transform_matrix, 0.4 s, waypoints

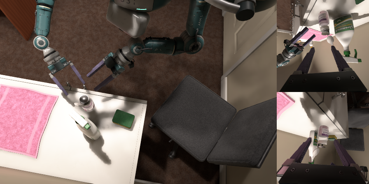R 310 -236 895, 53 62 -58, -76 65 -1, 80. L 306 -129 997, 55 -66 -50, 77 64 0, 59. Camera 603 77 1726, -36 -2 -93, -17 98 4
right matrix: -0.374 -0.762 0.528 0.310 -0.449 0.647 0.616 -0.236 -0.811 -0.007 -0.585 0.895; gripper: 0.080
left matrix: -0.323 0.767 0.554 0.306 0.385 0.641 -0.664 -0.129 -0.865 -0.001 -0.503 0.997; gripper: 0.059

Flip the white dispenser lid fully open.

right matrix: -0.370 -0.764 0.528 0.300 -0.439 0.645 0.625 -0.246 -0.819 -0.001 -0.574 0.909
left matrix: -0.322 0.763 0.560 0.306 0.378 0.646 -0.663 -0.129 -0.868 -0.001 -0.497 0.996; gripper: 0.080
